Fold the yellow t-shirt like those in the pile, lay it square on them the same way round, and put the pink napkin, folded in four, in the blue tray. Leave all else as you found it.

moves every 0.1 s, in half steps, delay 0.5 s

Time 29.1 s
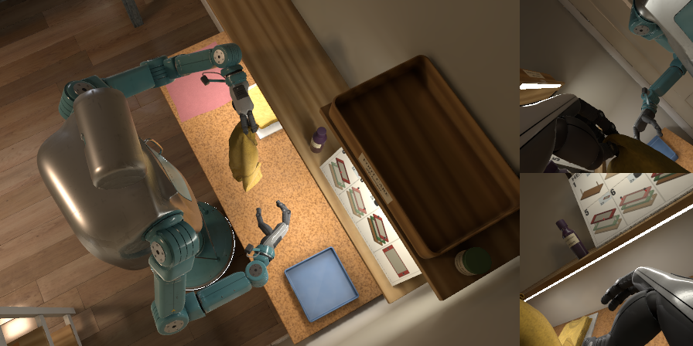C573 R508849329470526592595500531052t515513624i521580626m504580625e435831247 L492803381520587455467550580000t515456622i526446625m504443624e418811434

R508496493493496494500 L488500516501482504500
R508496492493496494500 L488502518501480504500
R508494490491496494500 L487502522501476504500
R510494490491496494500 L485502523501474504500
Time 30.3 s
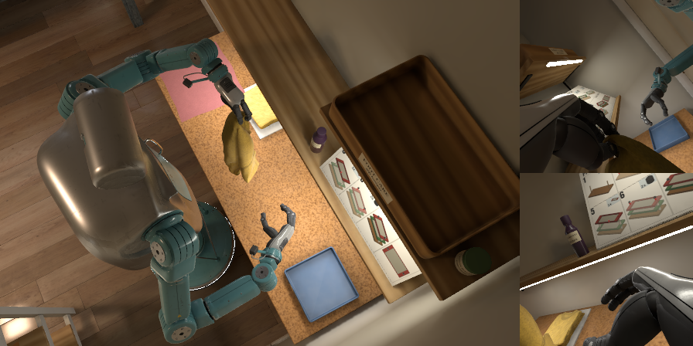C573 R512847325467540586593496537052t515513624i521580626m504580625e442828241 L487804391529589465438546563000t515456622i526446625m504443624e404814441

R513492487488494491500 L481504531503464505500
R513492487488494491500 L481502531503464507500
R515492489488494491500 L481502531503464507500
R515492489488494491500 L481504529503466507500
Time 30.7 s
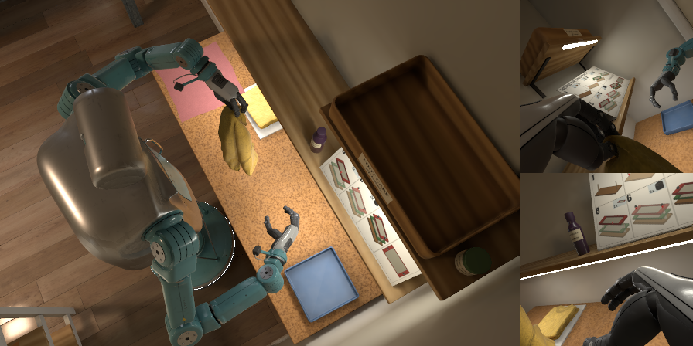C573 R515846323466549580591494542052t515513624i521580626m504580625e447826238 L483805397533591474422542547000t514456622i526446625m504443624e396814444

R513492489488492491500 L481504529503466507500
R513492487488492491500 L481502529503466507500
R513494489490494492500 L483502529503466507500
R513494489489494493500 L484502527503468505500
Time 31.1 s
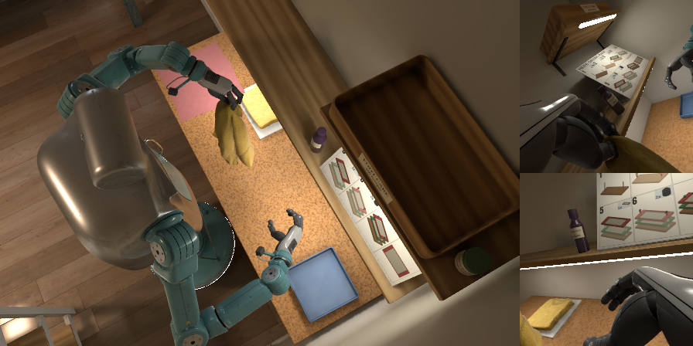C573 R518844320466558574588492546052t515513624i521580626m504580625e452823235 L479806404534592483411538526000t514456622i526446625m504443624e390814446

R511494488489494493500 L484502525503470505500
R510494490489496493500 L484504525501470506500
R510494490489496493500 L487504524501472506500
R510494492489494493500 L487502522503474505500
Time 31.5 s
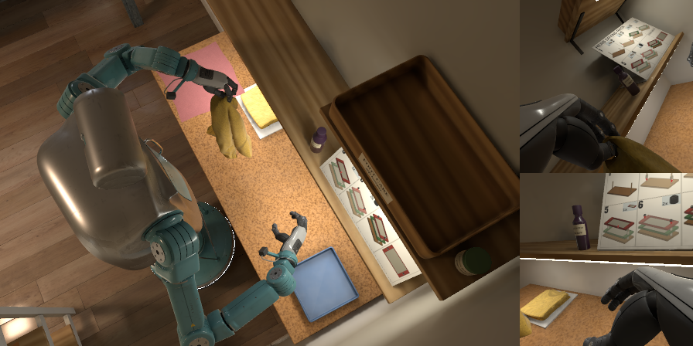C573 R521843317467567567585491552052t515513624i521580626m504580625e457820233 L475807410533594493406533503000t514455622i526446625m504443624e388813447

R508496492491494494500 L487500520503476505500
R508496492493496494500 L490502518501478504500
R508496493493498494500 L490502516501480504500
R505496495495498495500 L491502514502482502500
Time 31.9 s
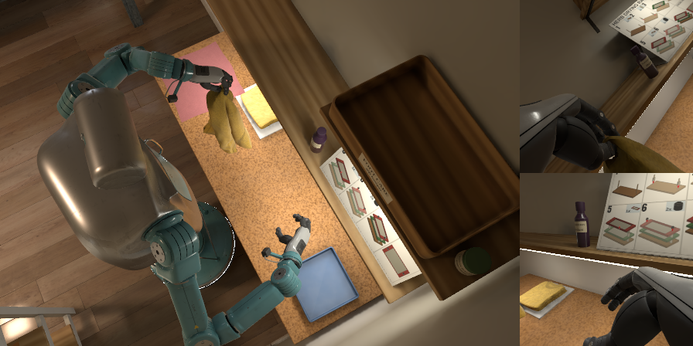C573 R523842314468573560583491556052t515513624i521580626m504580625e460817231 L471807416530595502406530482000t514455622i526447625m504443624e388813447

R505496495495498497500 L493500513502486502500m500508496
R503498495497498497500 L493500511502488502500
Li494516493
hold
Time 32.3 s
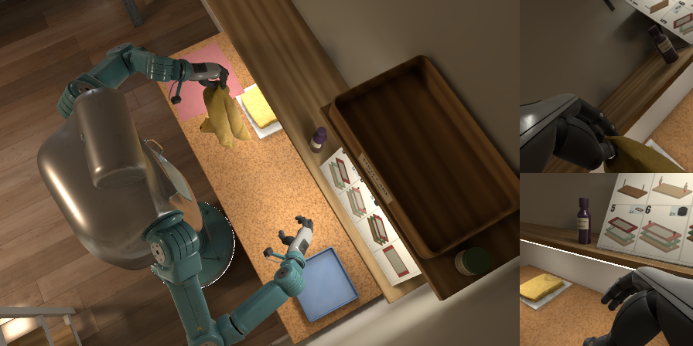C573 R525841312469578554580491559052t515513624i521580626m504580625e463814230 L468808421526596508410527466000t514455622i526447625m504443624e390813447

hold
Li492514494
Lt504478490
hold
